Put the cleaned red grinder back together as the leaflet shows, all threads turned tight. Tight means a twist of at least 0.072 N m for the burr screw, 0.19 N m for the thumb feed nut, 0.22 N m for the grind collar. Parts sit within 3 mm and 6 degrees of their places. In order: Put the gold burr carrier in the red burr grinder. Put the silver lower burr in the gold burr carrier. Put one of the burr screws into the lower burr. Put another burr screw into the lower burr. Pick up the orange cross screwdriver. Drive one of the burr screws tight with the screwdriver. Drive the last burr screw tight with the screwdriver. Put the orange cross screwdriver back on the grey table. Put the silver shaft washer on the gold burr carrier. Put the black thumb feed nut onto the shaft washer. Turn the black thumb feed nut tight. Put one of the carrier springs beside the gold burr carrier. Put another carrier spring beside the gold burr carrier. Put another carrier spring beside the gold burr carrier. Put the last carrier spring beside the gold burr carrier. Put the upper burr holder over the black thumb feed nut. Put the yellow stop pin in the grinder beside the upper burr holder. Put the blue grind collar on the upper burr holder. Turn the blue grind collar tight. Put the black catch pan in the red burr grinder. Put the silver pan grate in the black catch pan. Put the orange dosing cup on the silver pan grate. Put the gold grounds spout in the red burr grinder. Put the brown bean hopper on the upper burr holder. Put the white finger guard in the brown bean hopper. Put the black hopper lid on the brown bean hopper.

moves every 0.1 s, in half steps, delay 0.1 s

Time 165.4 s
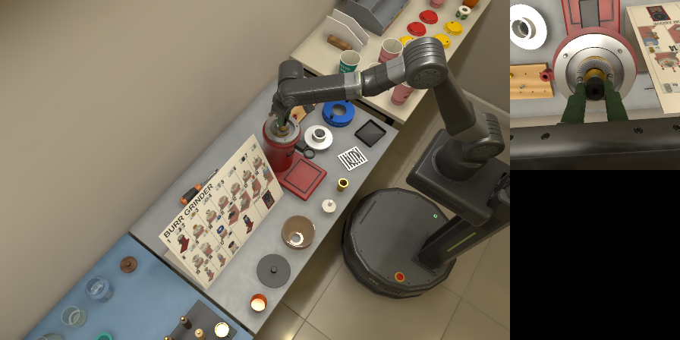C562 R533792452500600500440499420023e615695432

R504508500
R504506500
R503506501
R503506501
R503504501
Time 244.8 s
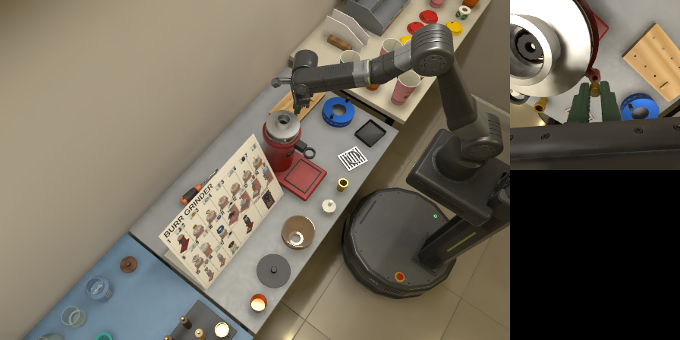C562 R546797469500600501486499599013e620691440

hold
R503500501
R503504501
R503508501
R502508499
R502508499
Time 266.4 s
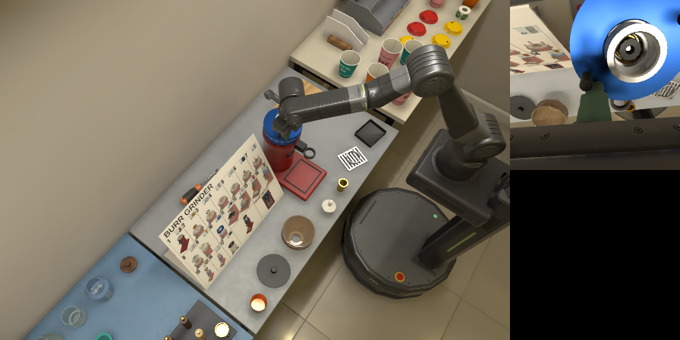C562 R535792437502600499563499578000e616693425

R492498502
R491498500
R491498500
R491498500
R491498500
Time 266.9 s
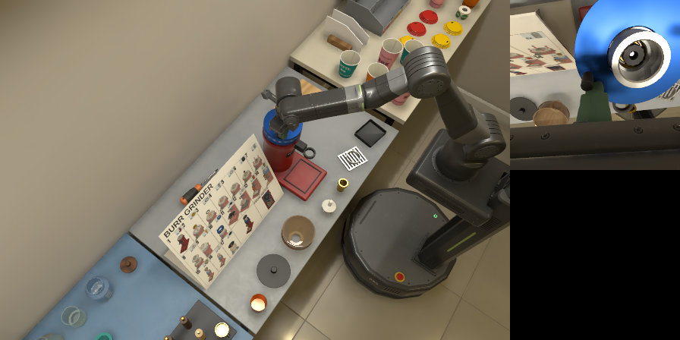C562 R532792437503600499563499578000e614695425

R492498502
R492498502
R490498503
R489498501
R489498501
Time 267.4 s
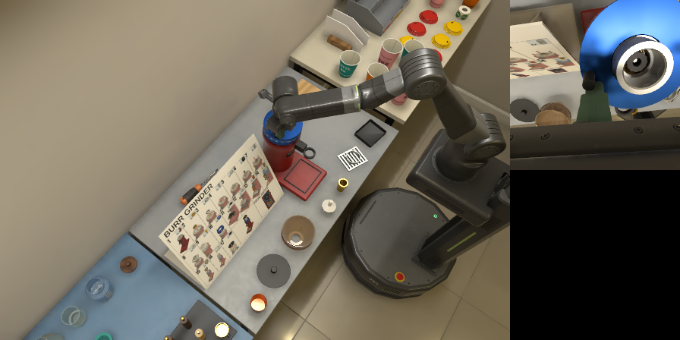C562 R530792438503600499563499578000e613697425

R490498503
R489498506
R489498506
R489498506
R491498505
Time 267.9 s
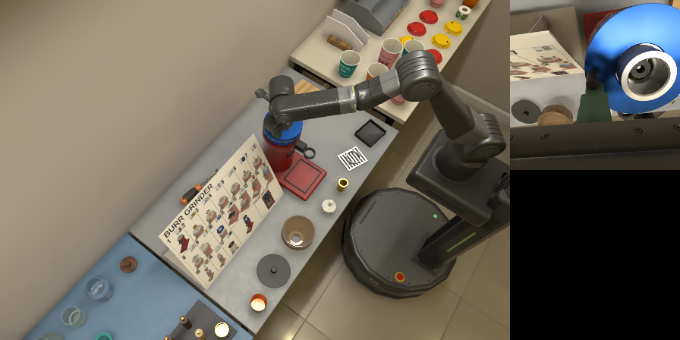C562 R528793438503600499563499578000e611699425

hold
hold
R501498502
R508496498
R510484497
R508470498
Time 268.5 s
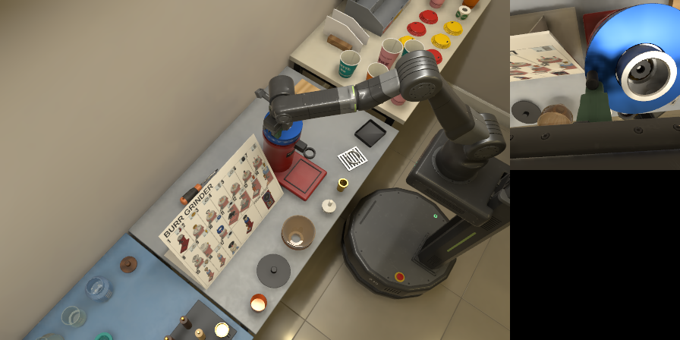C562 R528792438503600499563499578000e612698425

R506460499
R507456501501496502522
R518448509509478504500
R533446516516456505500
R561464527521436498500
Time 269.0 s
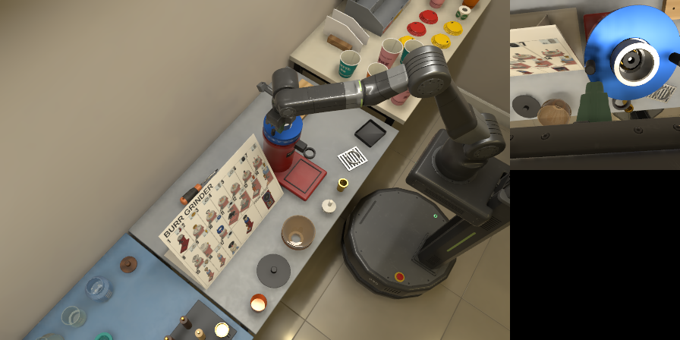C562 R532780439500600505549496587021e619691424

R585490537527424491500
R593514539529420482500
R592526538528420476500
R584534535525420471500
R580538532522420468500
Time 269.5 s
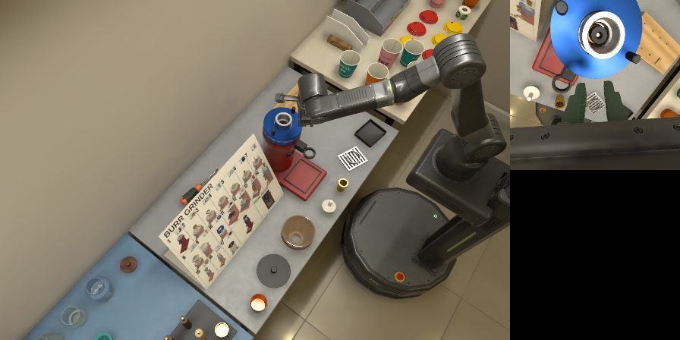C562 R552782448502596528485473595022e632681423

R575540531520422465500
R571540528519422463500
R569542527515422460500
R568542526513424459500
R565542525511426456500
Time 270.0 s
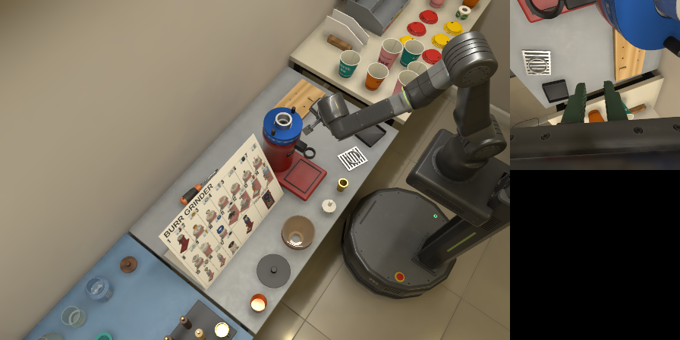C562 R573795456506587548414481547022e634679422

R562542524510426454500
R562544524507426453500
R562544524504426451500
R562544524503428449500
R561546522500430448500
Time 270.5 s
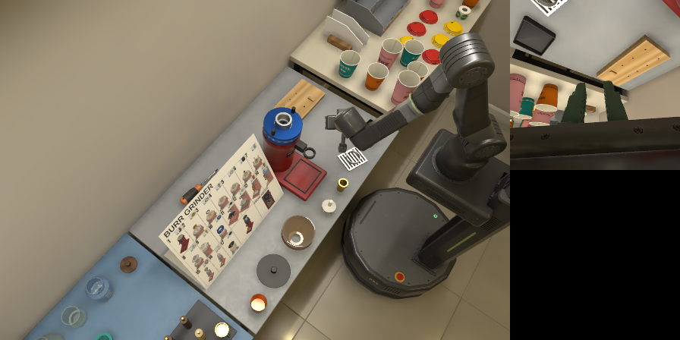C562 R589807463507581558405523480022e631681422

R561548522497430447500
R561548522494432446500
R563550521492432446500
R565552520489434445500
R568554521486434444500
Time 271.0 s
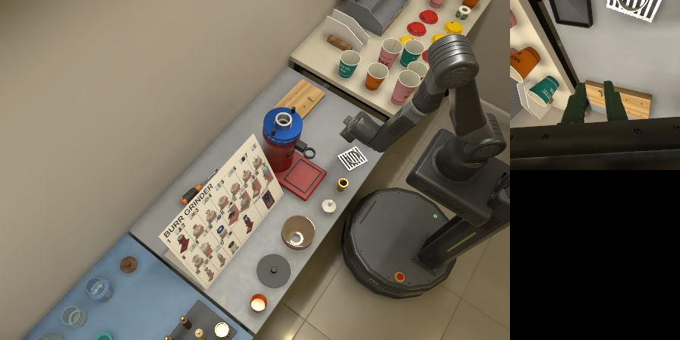C562 R603819468510580559450555434022e624687427

R570556522482436444500
R573558523477438444500
R576562524471438445500
R581566525465440446500
R585570525460442449500
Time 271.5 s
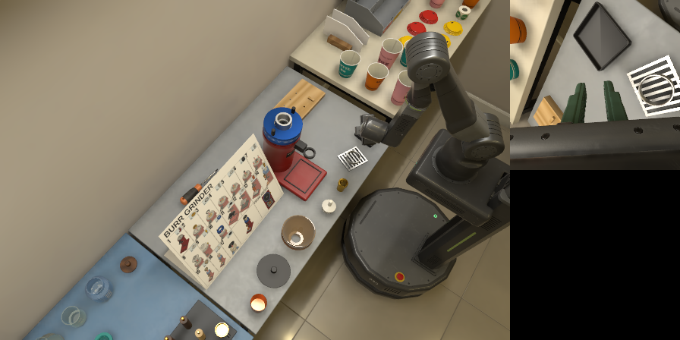C562 R625837475521585549532541415022e614697442

R583574524456448455500
R575572522458454463500
R551560516467468476500
R527544508480482488500
R510522502491492496500
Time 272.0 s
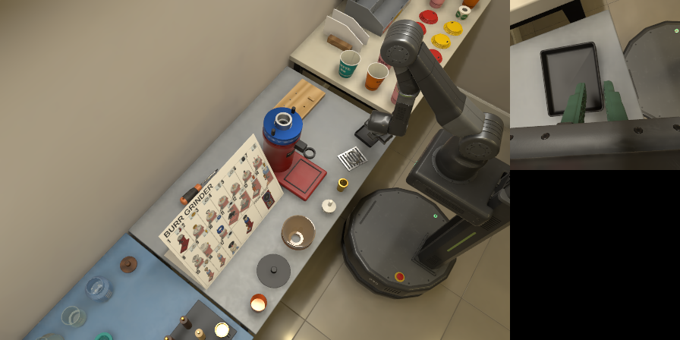C562 R640853479532590531567502426022e610712468

R504506500
R502500499
hold
hold
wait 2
R499500498
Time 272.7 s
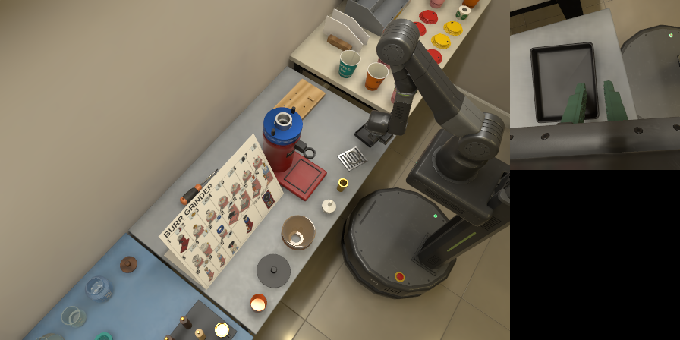C562 R640855480532590530568500427022e610713469

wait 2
R502498499
hold
R506506503
R515522508
R520530512
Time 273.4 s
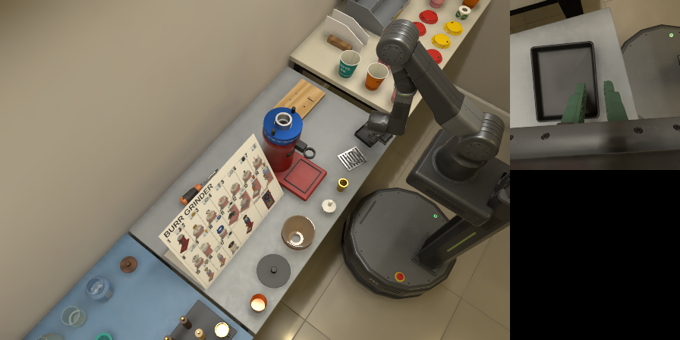C562 R641857480532590530568500427022e610715472

R517530511
R510520506
R505510502
hold
hold
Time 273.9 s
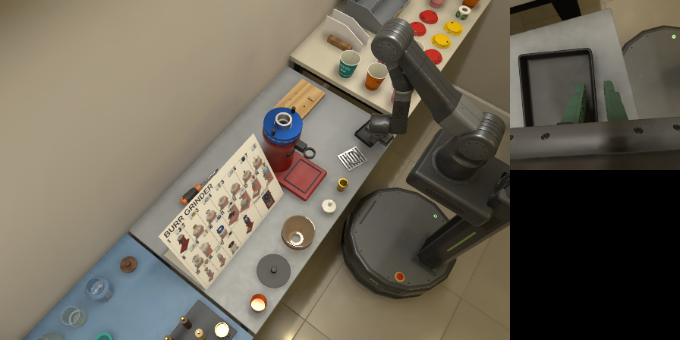C562 R644862482532590530568500427022e610721479

R500498500500498500478
hold
hold
hold
hold
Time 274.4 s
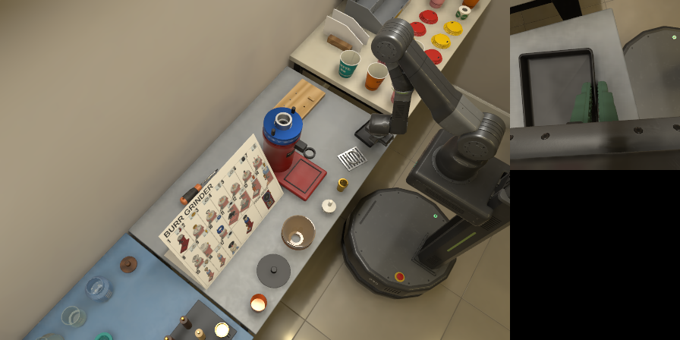C562 R643862482532590530569500428002e610721479

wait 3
R501478497504506503500
R499456498508514507500
R495442494522536516500
R488438490533556524500
R482438487539568531500
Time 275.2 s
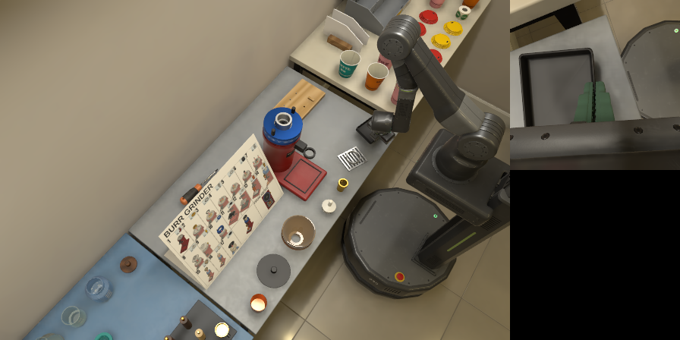C562 R642851481530589535548517414002e613710470

R481442485539570536500
R480448483538570539500
R476454481539570540500
R475460477536570542500
R472464476535570545500
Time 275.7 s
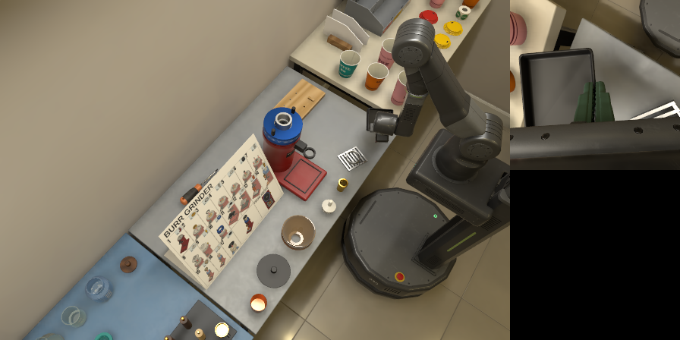C562 R636838476526584547476553419002e615698449

R472468476534568548500
R474472475532568549500
R473476474529568550500
R472480472527568551500
R472482472527568551500
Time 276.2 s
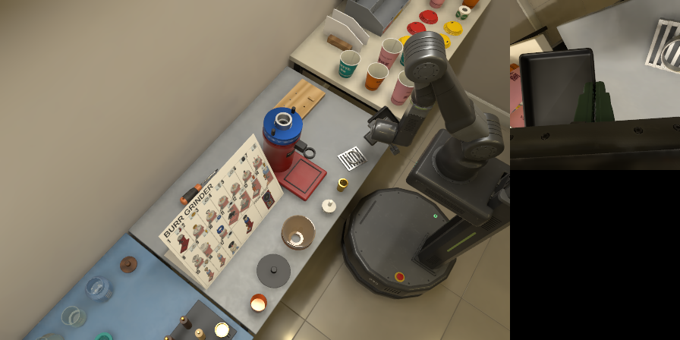C562 R629831470521581555419546464002e616693432

R470484473525568552500
R472488472523568553500
R472490472523568553500
R473492471522568554500
R473492471520568555500
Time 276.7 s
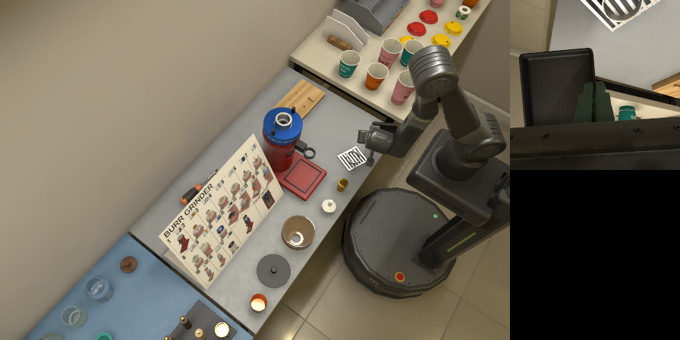C562 R620828462519578560404501529002e618692419

R474494473519568553500
R472496472517568554500
R473498471517570554500
R475500470514570553500
R473500471514570553500
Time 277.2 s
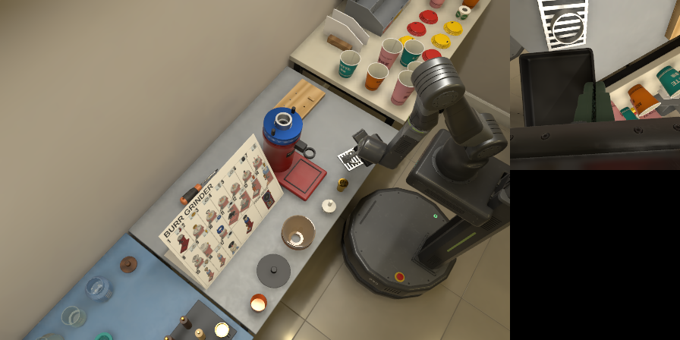C562 R613827454519577561452453574002e619693411

R473500471514570552500
R473502471514572552500
R473504471513574550500
R473506469513574550500
R473506469513574547500
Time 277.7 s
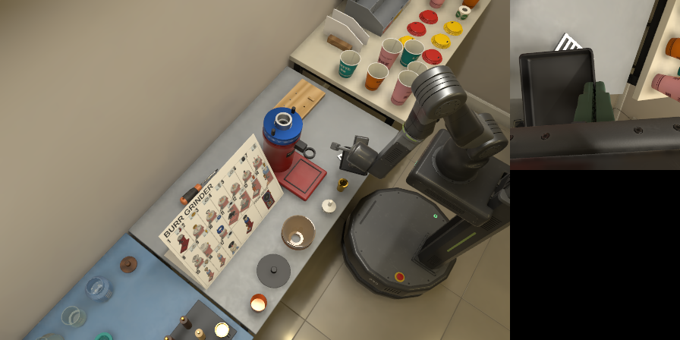C562 R604828445522579557539439569002e618694407

R472508467513574547500
R471508466513576545500
R469510467512576544500
R469512467512578544500
R466514466512578544500
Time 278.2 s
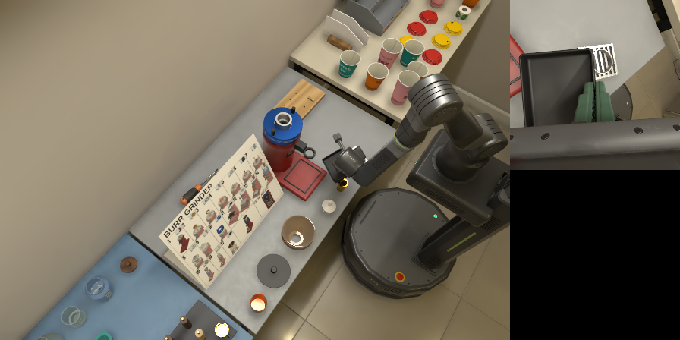C562 R597830437526582550589459521002e616698404

R463514463512578541500
R460516462511580537500
R454522459510576536500
R435534453504552529500
R417546453500526521500
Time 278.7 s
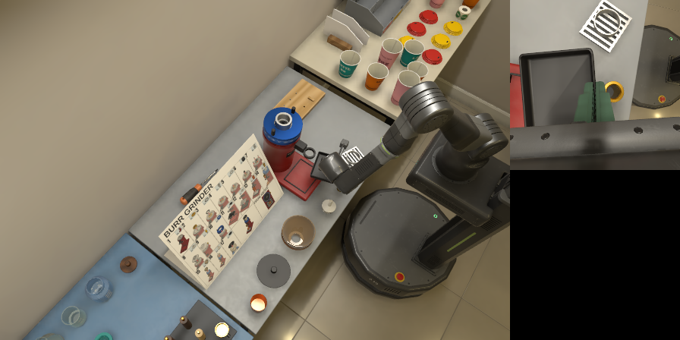C562 R583837425528588539586495450002e610705401

R416556483498514514500
R431558518498512510500
R459548533497510504500
R486532530498506501500
R499514516
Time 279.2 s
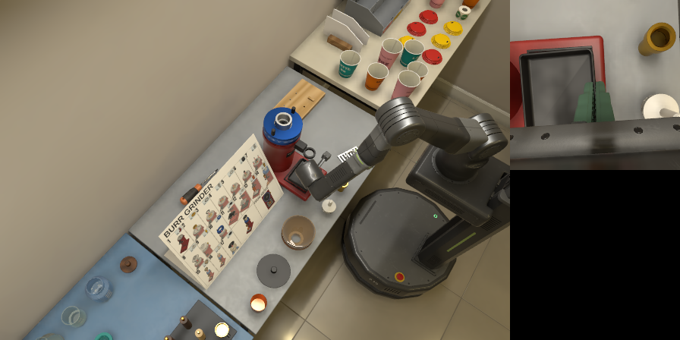C562 R568850427526590535581499441002e600718403

hold
R503498501503500501500
hold
hold
hold
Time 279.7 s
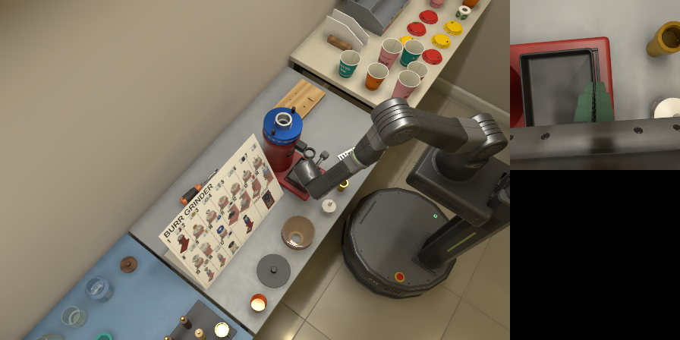C562 R568851428526590535580500441002e600719403

hold
hold
R503498501
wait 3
R503500501
R504504500
R504506500
R502508499
R500508500
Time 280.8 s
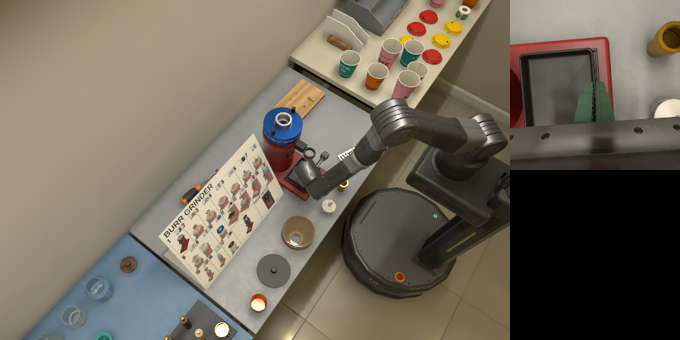C562 R568852428526590535580500441002e599720403

R503508501
R503506501
R503498501
hold
hold
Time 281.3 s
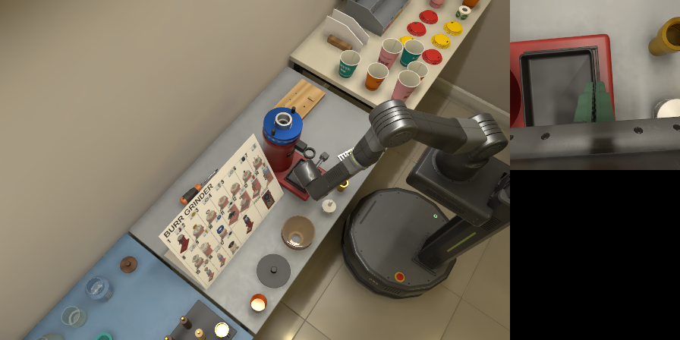C562 R568853428526590535580500441002e599721403

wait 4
R503500501
R503502501
R503504501500502500500
R503506501
hold
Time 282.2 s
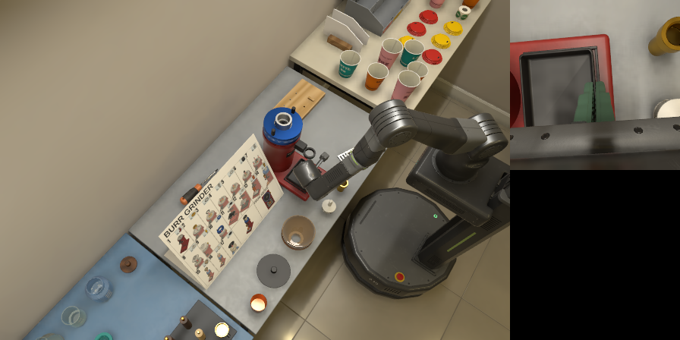C562 R568854428526590535580500440002e599721403

hold
hold
R503498501500500500500
hold
hold
hold
R502498499500500500512
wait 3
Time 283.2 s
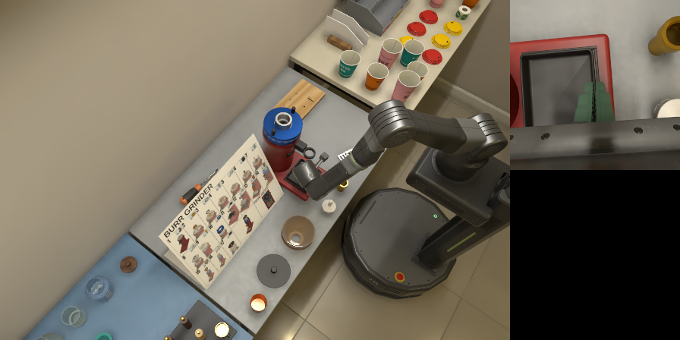C562 R568854428526590535580500440014e598721403

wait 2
R500496500
R498488496
R495478491
R493470488
R493466483499494498500
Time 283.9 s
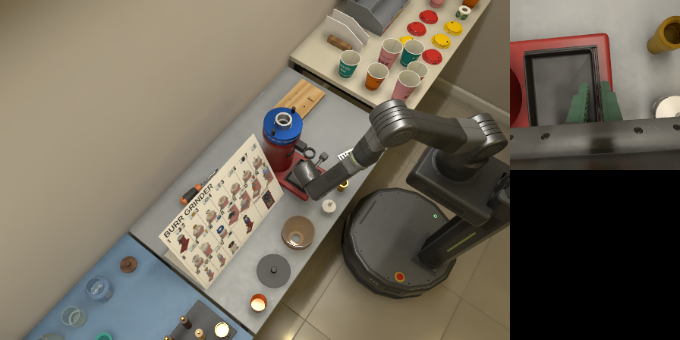C562 R567850426526590535580500440014e600719403

R502470470490478494500
R513476459479458486540
R531478461470440477540
R548482470463430472540
R558486485460430471540
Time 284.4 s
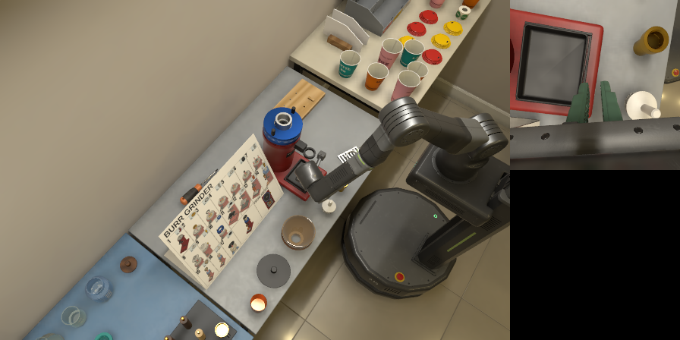C562 R572844417527592527595478480022e605712400

R563488499460430471540
R561492509457432475532
R558494515455434479500
R553496520454436481500
R552496522454438486500
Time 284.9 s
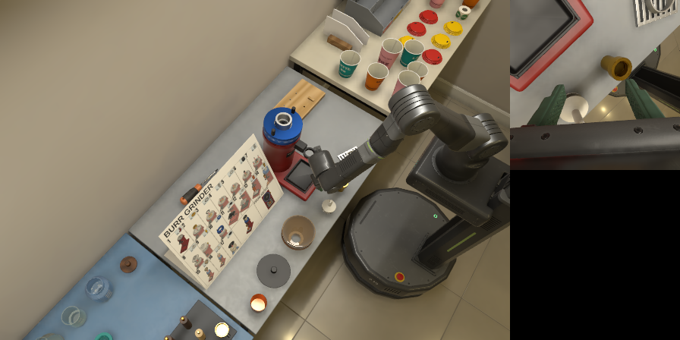C562 R586842419535593511582464544076e608705407

R549498524454440490500
R548498527452442494500
R546500528452444498500
R543500530452446503500
R541500531452446507500
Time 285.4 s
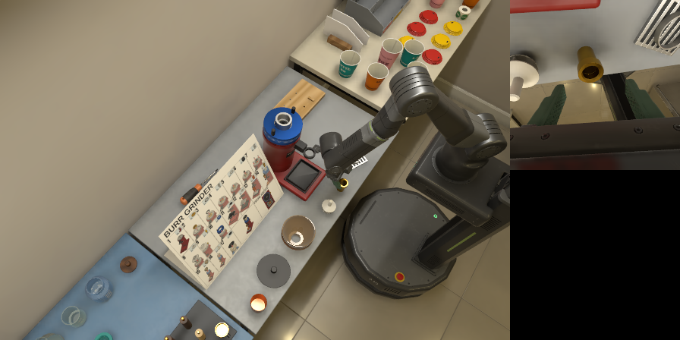C562 R599842426539591489539495592076e608702420

R537500532452448512500
R537500532455452517500
R534502534456454523500
R532502535458454527500
R530502536459456530500
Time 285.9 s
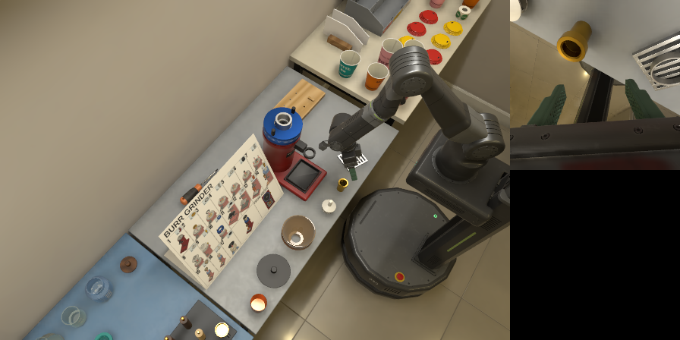C562 R608843435533588467493537593076e609702437

R529504539464460535500
R527504542467462540500
R525506543470462543500
R523506544474462545500
R518508547480464549500
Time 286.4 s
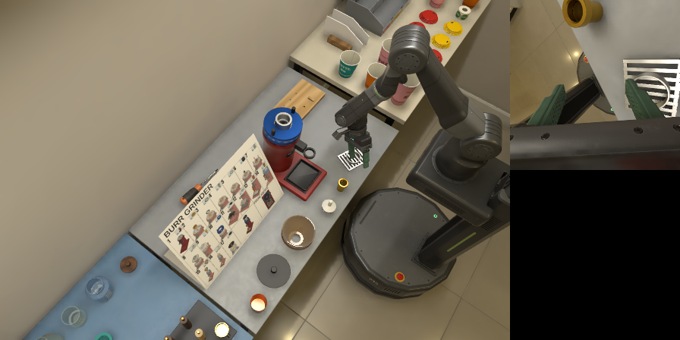C562 R614844445518585451451551571076e613703458

R513510550485466553500
R508512550490464555500
R502516551496464556500
R491522543502462555500
R484528533504460550500
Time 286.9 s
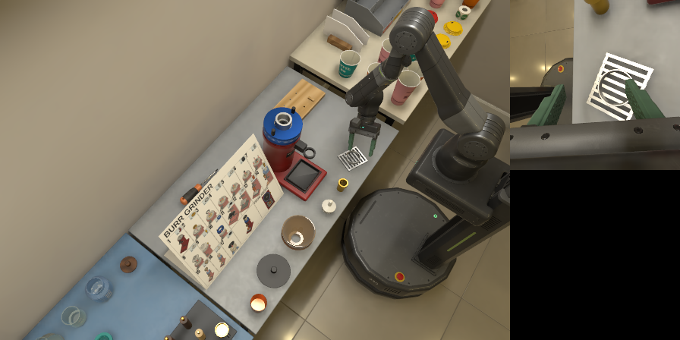C562 R615849459491583445410518541076e620707478

R488528515505468536500
R494524501504480520500
R498514496
R499504498499498503500
hold
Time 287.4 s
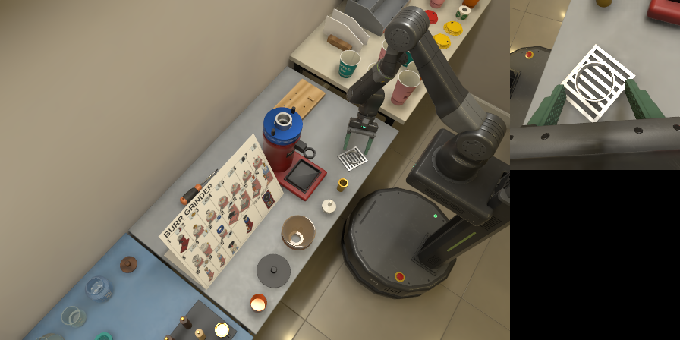C562 R613854461486582444403500525076e619712482

hold
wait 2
R501500497
hold
R501498497
hold
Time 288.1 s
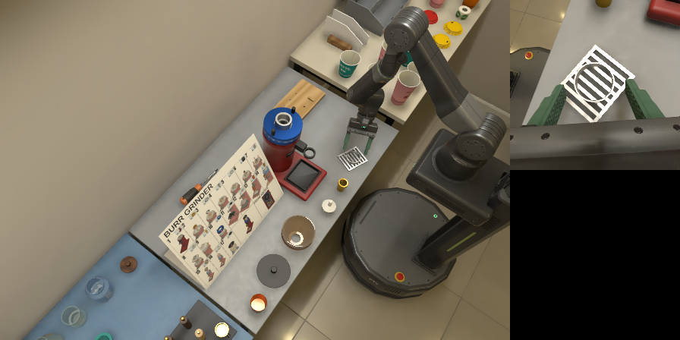C562 R613854461486582444403500525076e619713482

hold
R501502497
R500514491
R500526482
R499528480
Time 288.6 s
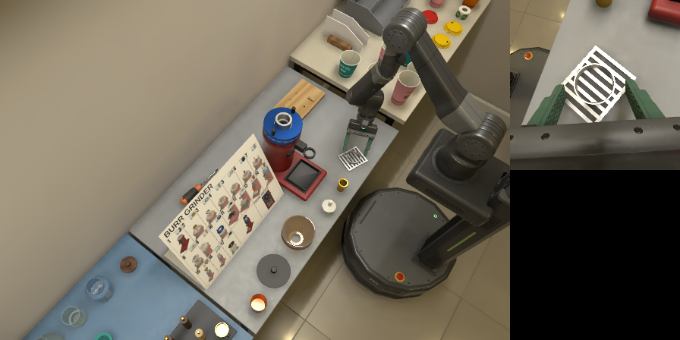C562 R612858459486582444403500525076e617715482

R498522483
R499512489
hold
hold
R503500501500500500460
R502500499500500500460
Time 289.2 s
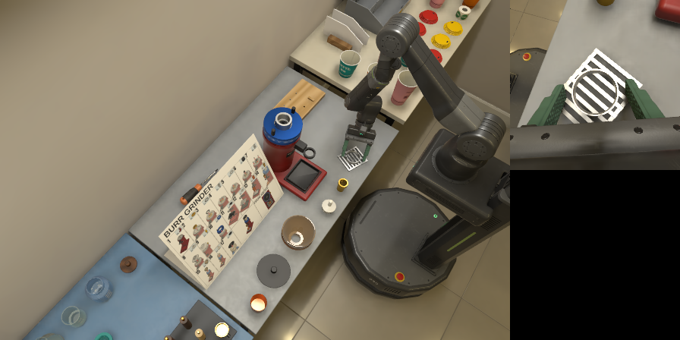C562 R612860457486582444403500525076e614718482

R502498499500500500460
hold
R502498499501500502460
R502500499500500500490
R500500500500500500490
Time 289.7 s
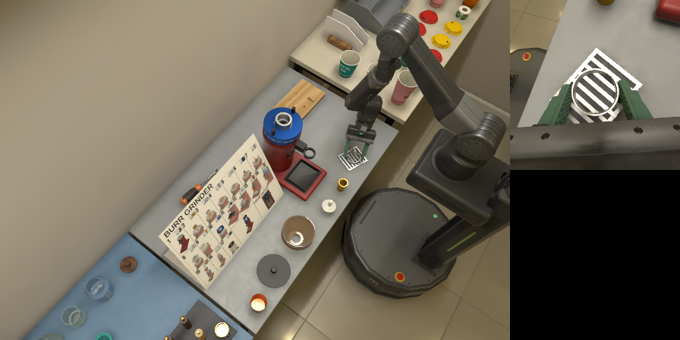C562 R612860457485582444403500525058e614718482

R500500500500500500490
hold
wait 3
R502480499501502497500
R501462502503506492500
R499452503504518478500
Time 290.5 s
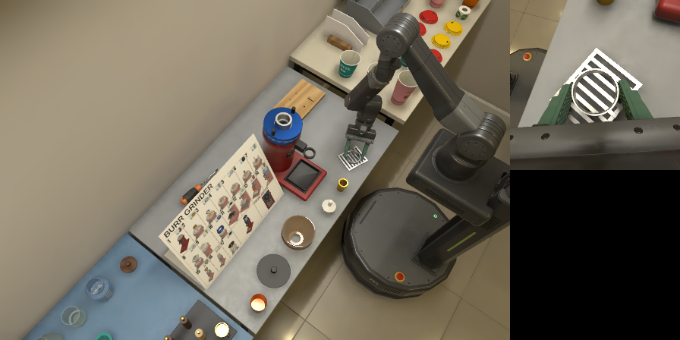C562 R612856457487583445404503527058e616714480

R497456504506528463500
R493462499511532456500
R488468495514534454500
R485472488520534456500
R484478486523536458500
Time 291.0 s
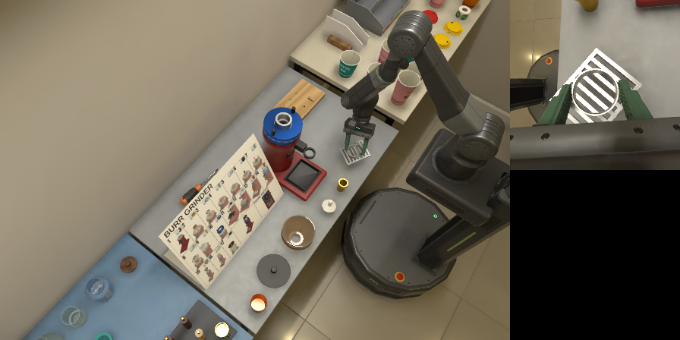C562 R610847457505590456423532555058e615703464

R483482484527536461500
R480484483529538465500
R480486483533540469500
R480488483537540472500
R480488483540542477500
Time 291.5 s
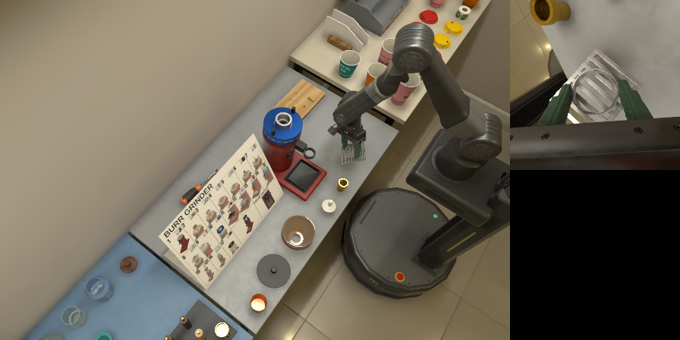C562 R604843453523595478458530586058e612699445

R480490483543544482500
R480490483544544488500
R479492482544544493500
R477492483544546497500
R477492483545546504500
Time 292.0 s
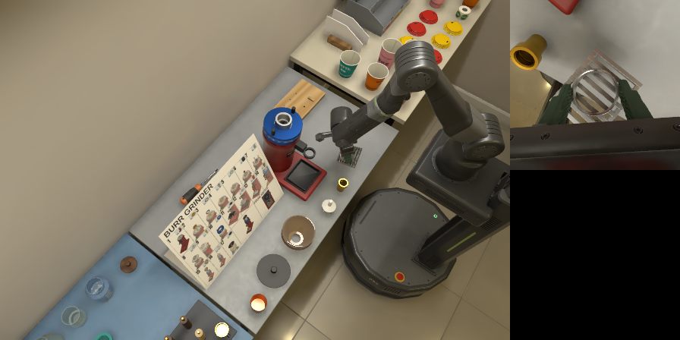C562 R598841448530595505499495600058e611699428

R476492483546546510500
R475494482546546514500
R475494482542546521500
R472494481541546526500
R472494481539546531500
